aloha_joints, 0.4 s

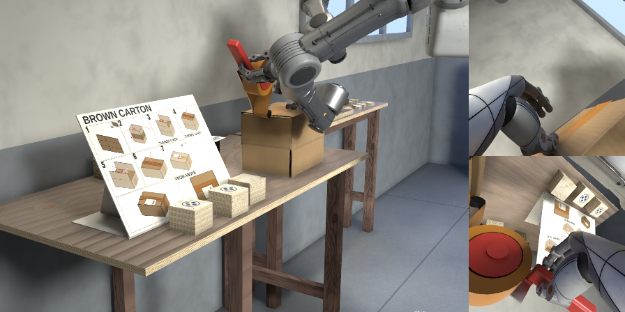R joints 92 13 -107 111 21 -87 -13, 595 133 345, 98 -19 0, 11 56 -82, 16, tips 16 34 134, 25 67 135, 6 66 135, -11 65 129. L joints 58 24 -104 94 -54 -67 124, 556 -140 221, 66 -48 -57, -47 33 -82, 37, tips 15 -26 132, 25 -79 135, 6 -78 135, -11 -80 131. Torso joints 840. Base. Camera 52 1675 485, 34 -91 -24, -94 -35 0
[1.004, 0.413, -1.822, 1.649, -0.939, -1.163, 2.168, 0.35, 0.015, -0.026, 0.132, 0.025, -0.079, 0.135, 0.006, -0.078, 0.135, -0.011, -0.080, 0.131, 1.611, 0.230, -1.865, 1.940, 0.360, -1.524, -0.230, 0.16, 0.016, 0.034, 0.134, 0.025, 0.067, 0.135, 0.006, 0.066, 0.135, -0.011, 0.065, 0.129, 0.840, 0.000, 0.000, 0.000]

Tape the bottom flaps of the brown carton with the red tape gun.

[0.995, 0.407, -1.829, 1.624, -0.957, -1.161, 2.185, 0.55, 0.012, -0.005, 0.132, 0.025, -0.079, 0.135, 0.006, -0.078, 0.135, -0.011, -0.080, 0.131, 1.599, 0.206, -1.870, 1.903, 0.357, -1.511, -0.237, 0.01, 0.014, 0.059, 0.124, 0.023, 0.052, 0.130, 0.006, 0.055, 0.131, -0.011, 0.062, 0.128, 0.841, 0.000, 0.000, 0.001]
